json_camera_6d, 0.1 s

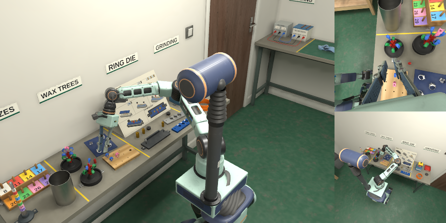R -331 186 1524, -19 97 16, -89 -24 40, 23. Base. Camera 1135, -3 -83 -55
{"arm": {"position": [-0.331, 0.186, 1.524], "rotation": [-0.423, 0.069, -0.903, -0.885, -0.243, 0.396], "gripper": 0.023}, "base": [0.000, 0.000, 0.000]}

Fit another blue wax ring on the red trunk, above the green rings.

{"arm": {"position": [-0.309, 0.191, 1.570], "rotation": [-0.514, -0.113, -0.850, -0.791, -0.322, 0.521], "gripper": 0.023}, "base": [0.000, 0.000, 0.000]}
